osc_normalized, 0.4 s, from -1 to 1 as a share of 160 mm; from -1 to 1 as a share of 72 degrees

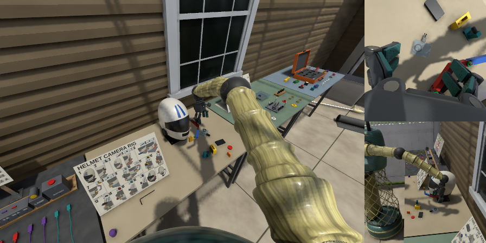R 936 -396 964, -27 -13 -95, -64 76 8, 106. Base. Head -15 40. Camera 132 -21 1683, 74 -20 -64, -26 -97 0

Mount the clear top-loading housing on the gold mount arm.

[-0.051, -0.187, -0.101, 0.106, -0.178, -0.017, -0.59, -0.001, 0.000, -0.001, 0.000, 0.000]
